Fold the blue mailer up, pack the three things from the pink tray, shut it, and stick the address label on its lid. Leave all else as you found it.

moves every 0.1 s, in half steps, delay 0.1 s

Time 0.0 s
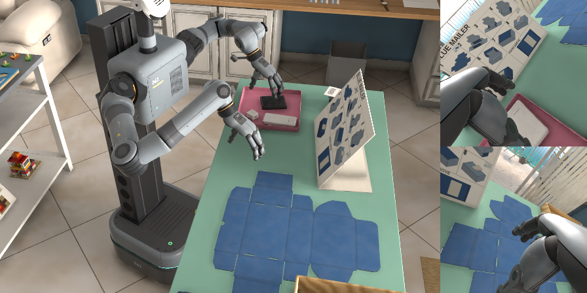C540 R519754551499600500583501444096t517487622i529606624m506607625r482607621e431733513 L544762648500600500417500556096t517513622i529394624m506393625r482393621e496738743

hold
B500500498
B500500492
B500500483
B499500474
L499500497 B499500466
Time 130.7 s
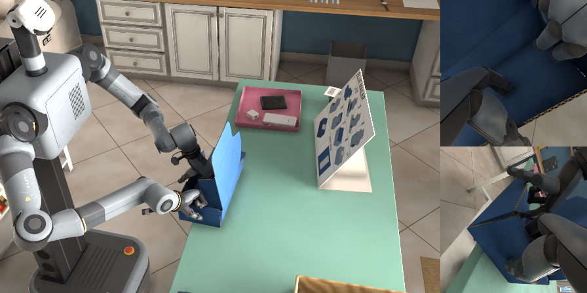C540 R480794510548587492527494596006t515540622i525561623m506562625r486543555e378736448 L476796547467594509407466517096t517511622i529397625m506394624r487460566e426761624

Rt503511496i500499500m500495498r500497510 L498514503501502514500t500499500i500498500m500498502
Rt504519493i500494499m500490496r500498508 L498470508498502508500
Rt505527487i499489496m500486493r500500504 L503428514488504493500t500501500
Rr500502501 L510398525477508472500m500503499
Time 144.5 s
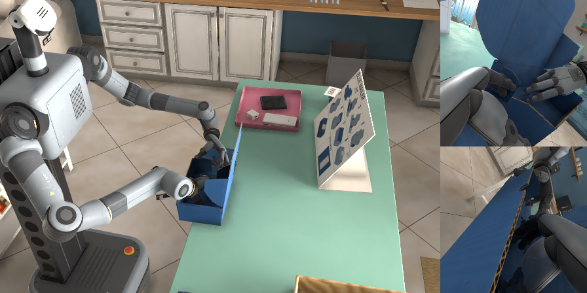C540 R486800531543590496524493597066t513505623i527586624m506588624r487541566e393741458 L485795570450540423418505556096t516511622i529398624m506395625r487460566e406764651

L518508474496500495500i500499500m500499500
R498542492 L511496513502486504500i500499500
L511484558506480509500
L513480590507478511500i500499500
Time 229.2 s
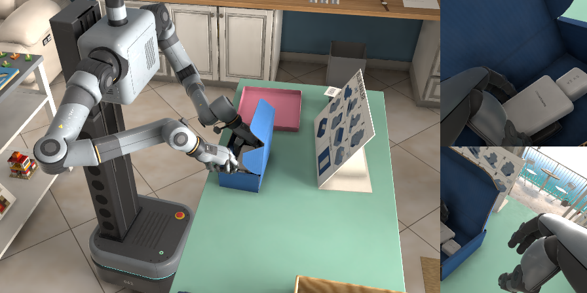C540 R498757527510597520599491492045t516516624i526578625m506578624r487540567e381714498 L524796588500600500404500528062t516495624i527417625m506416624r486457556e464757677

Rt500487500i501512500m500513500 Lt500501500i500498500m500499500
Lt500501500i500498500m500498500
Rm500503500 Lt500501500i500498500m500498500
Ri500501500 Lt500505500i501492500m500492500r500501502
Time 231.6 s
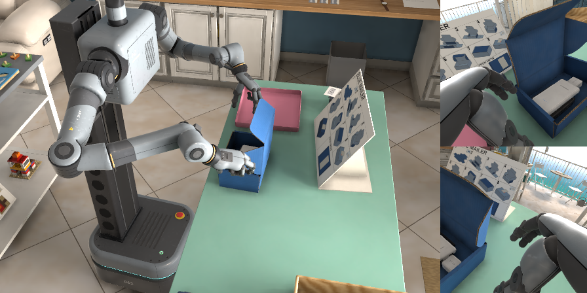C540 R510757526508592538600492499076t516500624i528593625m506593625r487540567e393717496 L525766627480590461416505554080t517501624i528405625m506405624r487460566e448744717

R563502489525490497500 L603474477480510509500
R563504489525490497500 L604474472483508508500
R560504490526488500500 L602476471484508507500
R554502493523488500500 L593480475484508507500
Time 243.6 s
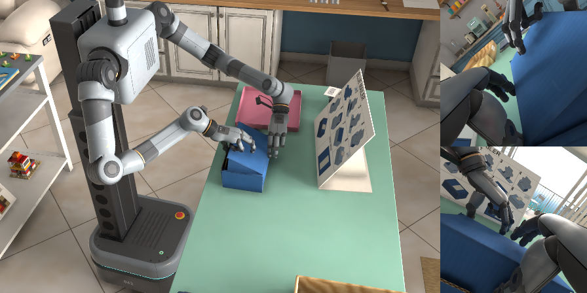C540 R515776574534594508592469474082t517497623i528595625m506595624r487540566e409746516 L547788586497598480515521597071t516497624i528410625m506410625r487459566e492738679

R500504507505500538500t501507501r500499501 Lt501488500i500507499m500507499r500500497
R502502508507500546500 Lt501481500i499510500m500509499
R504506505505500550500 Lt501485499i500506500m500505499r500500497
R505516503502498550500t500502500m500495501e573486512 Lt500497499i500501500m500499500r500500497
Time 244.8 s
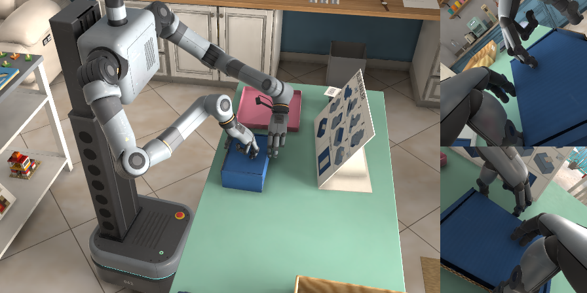C540 R515778575483598511595519474080t517499624i528595625m506596625r487541567e430742519 L547788586497598480515521597068t517495624i527411625m506411625r487460566e492738679

R497468498503500502500t500507500i499491500m500491500 L504448500t500489500i499510500m500512500
R498440487505498496500t500501500i500499500m500500499 L507414507500496500500i499510500m500512500
R495436466510492483500t500510500i500496500m500497499r500500498 L506408529501484503500t500492500i499509500m500505500
R491448445515486472500t499498500i500501500m500499500r500499500 L499422556500470507500t500498500m500503500
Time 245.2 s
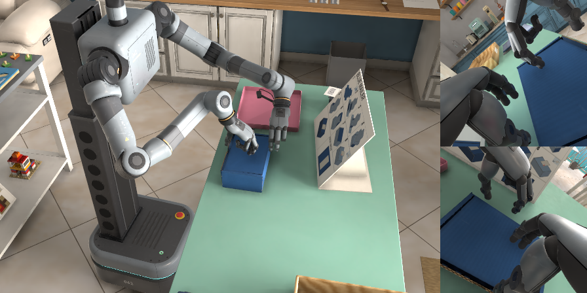C540 R515772574484598513595519475070t517503624i527589625m506589625r487541567e430741518 L549778587497598480514521597052t517487624i527418625m506420625r487460567e493736681

R490456433519484465500t499501499i500496499m500495500 L494442578499456509500t500498500
R490466435517486468500t500501499i500496499m500496500r500500501 L492458594499450509500t500493499i500505499m500505499r500500499
R494482464510492480500t500502499i500496500m500497500 L490466600500448512500t500499500i500500499m500499500r500501500
Rt500502500i500497500 L491470602499446513500i500499500m500499500
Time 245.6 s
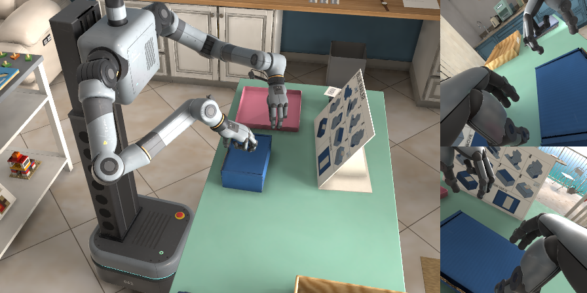C540 R513762562504597524599499487065t517505624i527586624m506586624r487540567e412738508 L548764602498598479484520597043t517483624i526424625m506424624r487460566e486736698

R503500499t500502500i500500501 L491470602499446513500r500500501
L493472587501454510500t500501500
L496484549501474506500
L499496513501490503500
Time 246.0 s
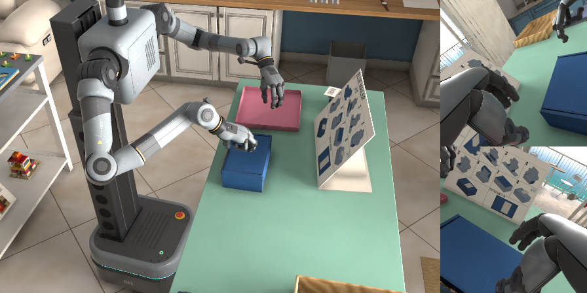C540 R514762560507596525599496488061t517508623i527585625m506585624r487540567e409737507 L546757623499598478447518583044t517483624i526423625m506423624r487460567e473735714

hold
hold
hold
hold
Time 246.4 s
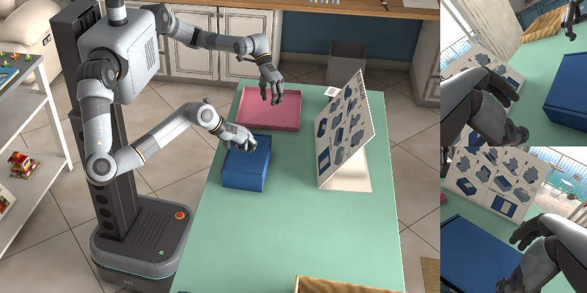C540 R514762560507596525599496488061t517508623i527586625m506585624r487540567e409737507 L546757624499598478443517580044t517483624i526423625m506423624r487460567e472734715

L499500502
R499500502 L499500502
R499500502
hold
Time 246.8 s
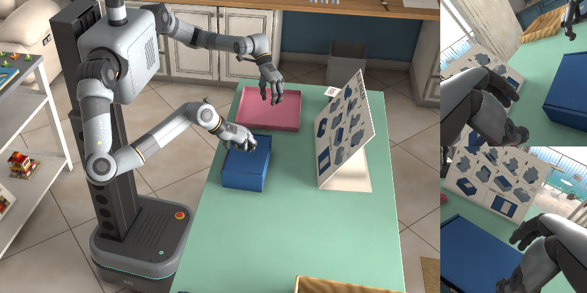C540 R514762560507596525599496488061t517508623i527586625m506585624r487540567e409737507 L546757625499598478443517581044t517483624i526423625m506423624r487460567e472734715

hold
B501500498
B504500486
B509500467
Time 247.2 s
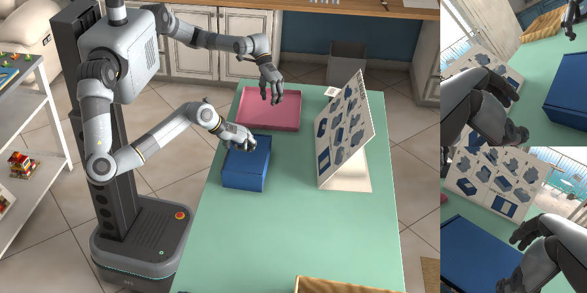C540 R513762560507596525599496488061t517508623i527586625m506585624r487540567e409737507 L546757625499598478443517581044t517483624i526423625m506423624r487460567e472734715

R500502496 L503502495 B514499450
L502502492 B517499443
B516499446
L498498499500502500500 B512499459
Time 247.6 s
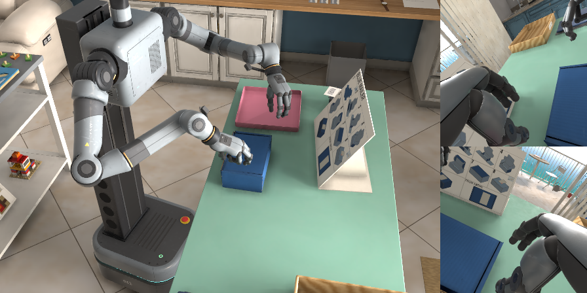C540 R509762542510596524596496473061t517508623i527586625m506585624r487540567e399737505 L551757601495598479456517588044t517483624i526423625m506423624r487460567e488734704

B507500478
L498496508
R500496507
R502498504
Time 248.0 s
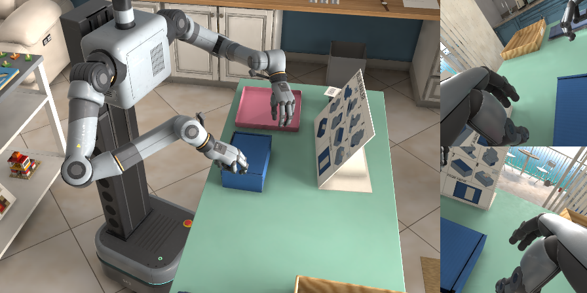C540 R506762535512596524594496467061t517508623i527586625m506585624r487540567e393737505 L552757591494598479462517591044t517483624i526423625m506423624r487460567e498734695

L500502500
hold
hold
hold
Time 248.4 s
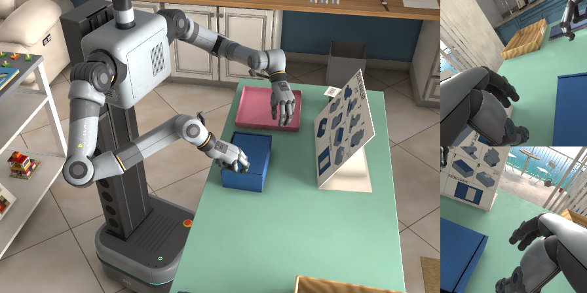C540 R507762535512596524595496468061t517508623i527586625m506585624r487540567e394737505 L552757592494598479462517591044t517483624i526423625m506423624r487460567e497734696

L502500508
L519500542499494497500
L538500580499488494500
L544500600499486494500
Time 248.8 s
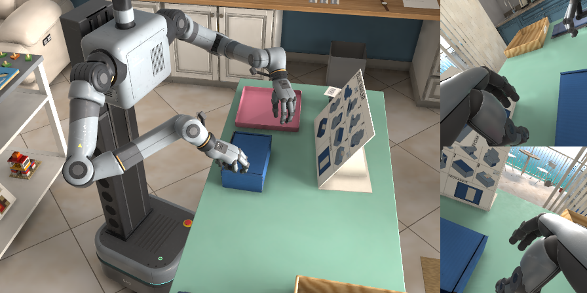C540 R507762535512596524595496468061t517508623i527586625m506585624r487540567e394737505 L554757595495598479460518590044t517483624i526423625m506423624r487460567e496734698

L545502603499486494500
L546502601499486494500
L547502599499484494500
L547502599500484496500
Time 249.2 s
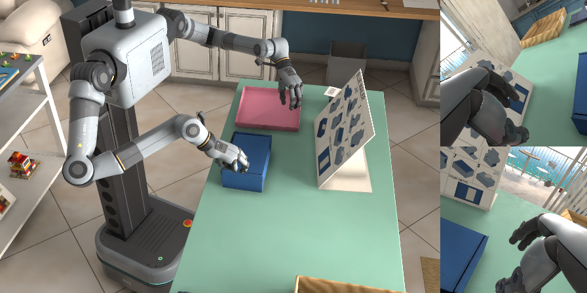C540 R507762536512596524595496468061t517508623i527586625m506585624r487540567e394737505 L565757620502597477451521584044t517483624i526423625m506423624r487460567e488730708

L545502598500486496500
L544500600500486493500
L546500601500486493500
L547502599499486494500
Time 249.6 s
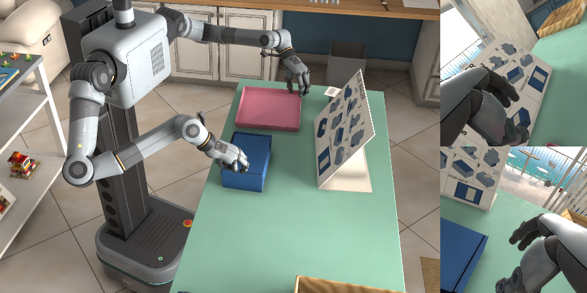C540 R507762536512596524595496468061t517508623i527586625m506585624r487540567e394737505 L575757641509597477443524578044t517483624i526423625m506423624r487460567e482728713

L545502598499486494500
L544502600500484496500
L546502601500484496500
L547502599500486493500
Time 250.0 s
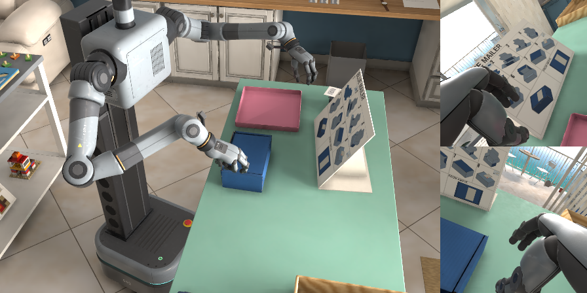C540 R507762536512596524595496468061t517508623i527586625m506585624r487540567e394737505 L586758662515596477436527572044t517483624i526423625m506423624r487460567e479727715

L545500598500486493500
L549504596498484492500
L553510589495484490500
L567526560488482481500
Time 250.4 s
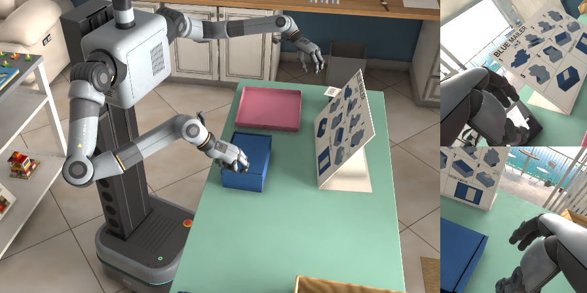C540 R507762536512596523595496468061t517508623i527586625m506585624r487540567e394737505 L596758683523595477430532564044t517483624i526423625m506423624r487460567e481727714

L578544522480482471500
L580560488476484466500
L574560468478486468500
L544538471488492478500
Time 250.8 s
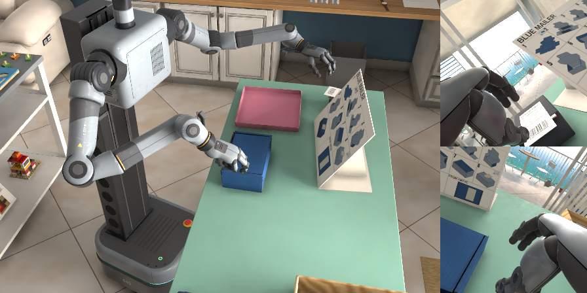C540 R507762536512596523595496468061t517508623i527586625m506585624r487540567e394737505 L611766687541585468432552551044t517483624i526423625m506423624r487460567e489734703

L514514485496496491500
hold
L496498502
L499502502
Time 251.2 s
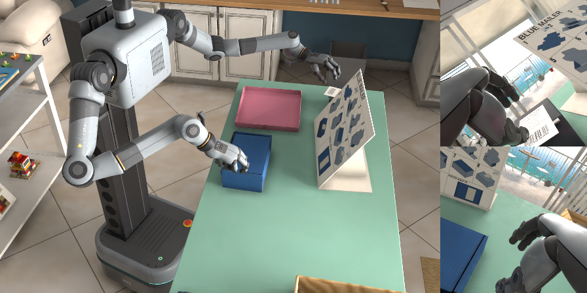C540 R507762536512596523595496468061t517508623i527586625m506585624r487540567e394737505 L617771683551579465435561545044t517483624i526423625m506423624r487460567e493738696

L501522498500502500500
L502542497
L501552498500502500500
L500552496500502500500
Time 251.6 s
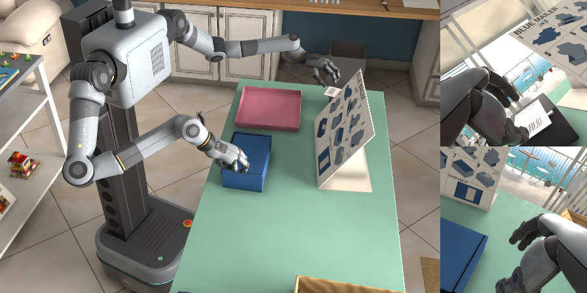C540 R507762535512596523595496468061t517508623i527586625m506585624r487540567e394737505 L617777683550579464436562546044t517483624i526423625m506423624r487460567e494738694

L508538491500502500500
L517520487500502500500
L523506486
L523502486
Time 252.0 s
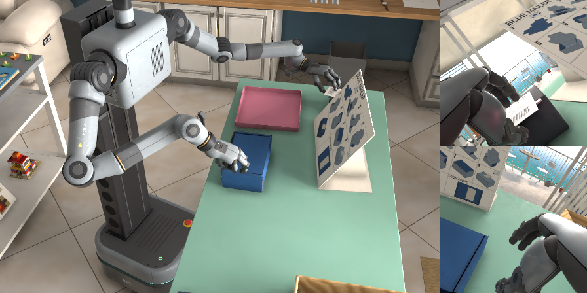C540 R507762536512596523595496468061t517508623i527586625m506585624r487540567e394737505 L619784681550579463437562546044t517483624i526423625m506423624r487460567e500737689

L515498491
hold
hold
hold
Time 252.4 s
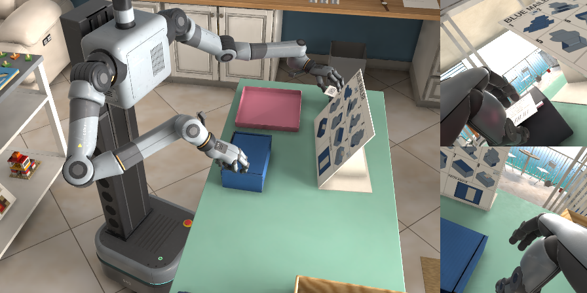C540 R507762535512596523595496468061t517508623i527586625m506585624r487540567e394737505 L622784680550579463437562547044t517483624i526423625m506423624r487460567e504734687

L498500503t500494500i499505500m500505500
L499498502
L497496501i499506500m500505500
L496496502t500495500i499506500m500505500
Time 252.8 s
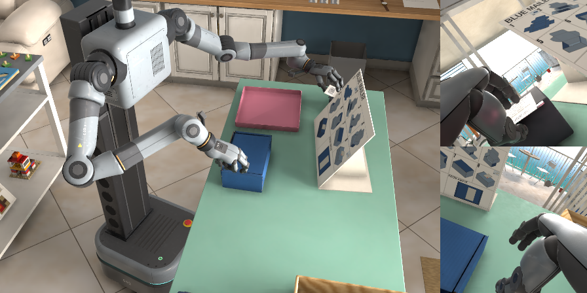C540 R507762536512596523595496468061t517508623i527586625m506585624r487540567e394737505 L622784680550579463437562547036t517479624i526427625m506427624r487460567e504734687

L495496504t500496500i499506500m500505500
L495494504t500495500i499506500m500505500
L495492504t500495500i499506500m500505500
L496492502t500495500i499506500m500505500
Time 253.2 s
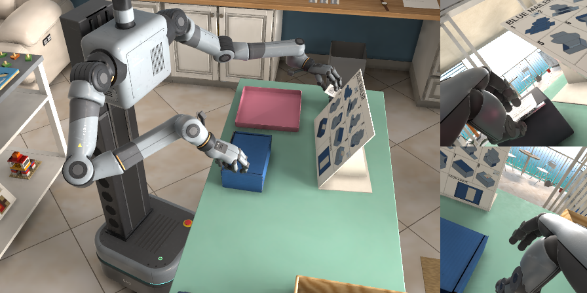C540 R507762536512596523595496468061t517508623i527586625m506585624r487540567e394737505 L621783681550579463437562547023t517474624i525435625m506433624r487460567e503735688

Lt500495500i499506500m500505500
Lt500495500i499506500m500505500
Lt500495500i499507500m500505500
Lt500494500i499507500m500505500
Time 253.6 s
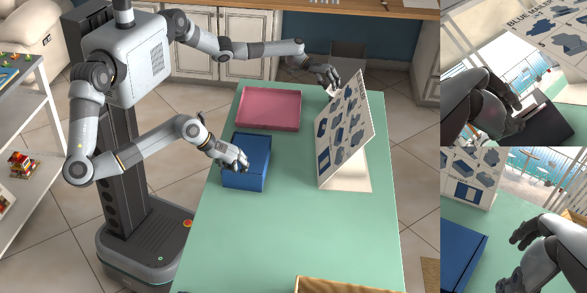C540 R507762536512596523595496468061t517508623i527586625m506585624r487540567e394737505 L620782681550579464436562547010t517468624i524443625m506440625r487460567e501736689

Lt500494500m500505500
Lt500494500i500503499m500505500
Lt500494500m500505500
Lt501489496i499509497m500504498r500500498
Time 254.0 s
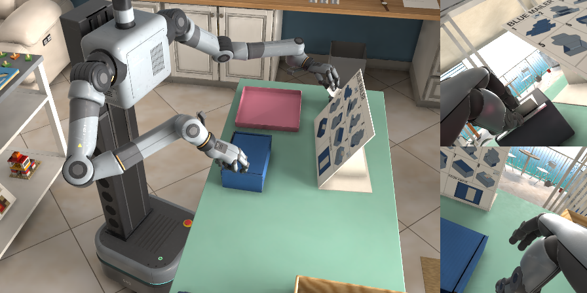C540 R507762536512596523595496468061t517508623i527586625m506585624r487540567e394737505 L620782681550579463437562547000t517462624i524447625m506446625r487460567e501736689

L500498500t503479490i499515494m500508494r500500497
L509484494504500505500t504470484i498520491m500511492r500500497
L516472489509500512500m500510494r500500497
L520462486511500513500t504471486m500510495r500500497
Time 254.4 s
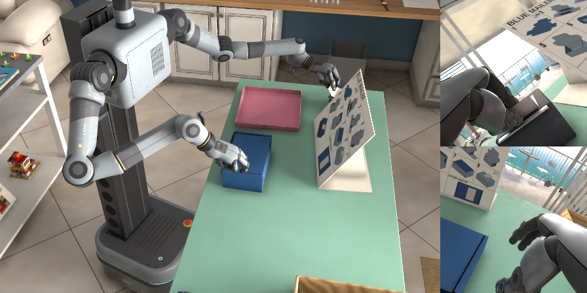C540 R507762536512596523595496468061t517508623i527586625m506585624r487540567e394737505 L622780680547581465435559548000t517460623i524449625m506449623r487460564e502735689

L523462486511500513500i498519491r500500497
L524462484511500513500r500500497e524468507
L528456482509500512500
L527454483509500512500r500499497
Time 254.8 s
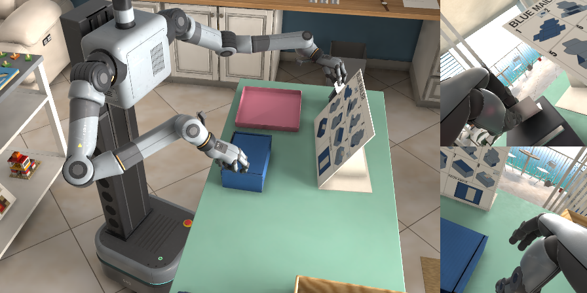C540 R507762535512596523595496468061t517508623i527586625m506585624r487540567e394737505 L626772677539588472429548552000t516459623i524449625m506448623r487460560e505730690

L525452482509500512500
L520448486511500513500
L517440492511500513500t505472486r500499499
L513434494509500512500
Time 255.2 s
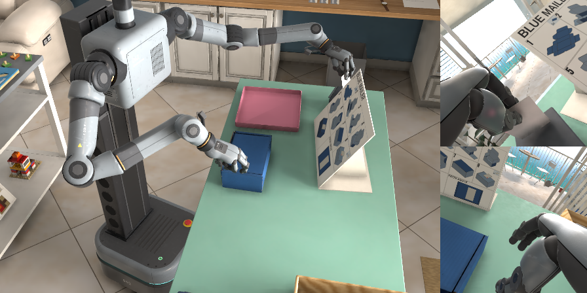C540 R507762535512596523595496468061t517508623i527586625m506585624r487540567e394737505 L631762674530593478425537555000t516459623i524449625m506448623r487459558e512722689

L510438495507500511500
L505460496
hold
L500500500
